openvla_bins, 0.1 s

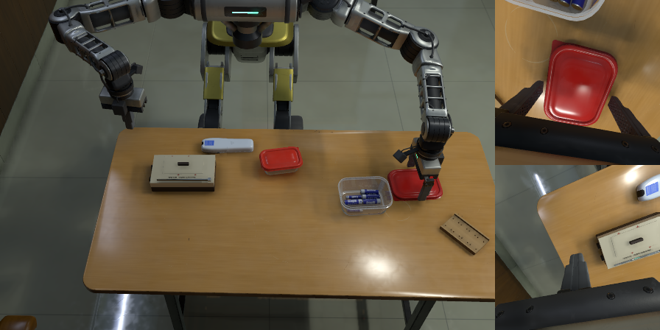R -326 -114 1496, 1 63 77, 99 11 -11, 0. L 479 42 1526, 1 63 78, -6 -77 63, 110. Base. Camera 1755, -1 -64 -77

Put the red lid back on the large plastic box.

128 128 128 128 128 128 1 128 129 129 128 128 128 255 128 128 128
